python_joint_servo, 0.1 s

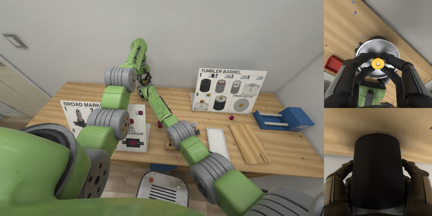R joints -40 41 22 26 156 42 96, 704 283 61, 70 41 -58, -51 86 0, 102, tips 18 -60 148, 18 58 149, -18 57 150, -18 -59 149. L joints 8 67 26 0 38 -115 165, 707 284 130, 1 0 -100, 70 -71 1, 11, tips 19 13 147, 18 -14 147, -18 -14 147, -18 13 147. Torso joints 631. Base. Camera 107 18 669, 58 13 -80, 22 -98 0
right.servo_j([-0.702, 0.724, 0.387, 0.450, 2.715, 0.733, 1.670])
right.gripper.move(0.102)
right.move_thumb(0.018, -0.060, 0.148)
right.move_index(0.018, 0.058, 0.149)
right.move_middle(-0.018, 0.057, 0.150)
right.move_ring(-0.018, -0.059, 0.149)
left.servo_j([0.137, 1.174, 0.461, 0.008, 0.664, -2.000, 2.872])
left.gripper.move(0.011)
left.move_thumb(0.019, 0.013, 0.147)
left.move_index(0.018, -0.014, 0.147)
left.move_middle(-0.018, -0.014, 0.147)
left.move_ring(-0.018, 0.013, 0.147)
torso.move(0.631)
base.move(0.000, 0.000, 0.000)

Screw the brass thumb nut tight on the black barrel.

right.servo_j([-0.701, 0.723, 0.386, 0.451, 2.715, 0.730, 1.670])
right.gripper.move(0.087)
right.move_thumb(0.018, -0.038, 0.149)
right.move_index(0.018, 0.017, 0.147)
right.move_middle(-0.018, 0.029, 0.151)
right.move_ring(-0.018, -0.030, 0.151)
left.servo_j([0.136, 1.179, 0.452, 0.011, 0.664, -2.000, 2.883])
left.gripper.move(0.000)
left.move_thumb(0.019, 0.006, 0.144)
left.move_index(0.018, -0.003, 0.142)
left.move_middle(-0.018, -0.002, 0.142)
left.move_ring(-0.018, 0.001, 0.142)
